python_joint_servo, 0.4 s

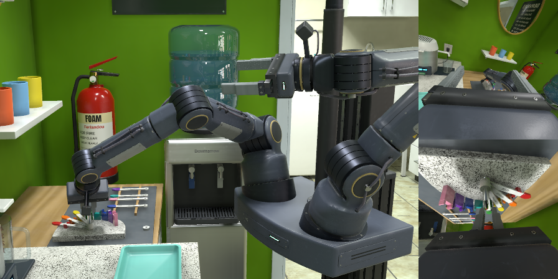R joints -29 77 -65 72 4 57 98, 560 -345 74, -12 -63 -77, 98 -19 0, 16. L joints -13 -31 -13 124 60 43 107, 356 161 499, 69 -72 -7, -67 -68 29, 110. Torso joints 501. Base. Camera 834 986 600, -44 -87 -24, -89 45 0
right.servo_j([-0.515, 1.346, -1.140, 1.254, 0.066, 0.995, 1.710])
right.gripper.move(0.016)
left.servo_j([-0.231, -0.548, -0.232, 2.169, 1.047, 0.745, 1.873])
left.gripper.move(0.110)
torso.move(0.501)
base.move(0.000, 0.000, 0.000)

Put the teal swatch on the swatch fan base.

right.servo_j([-0.601, 1.169, -1.182, 1.537, -0.027, 0.750, 1.526])
right.gripper.move(0.022)
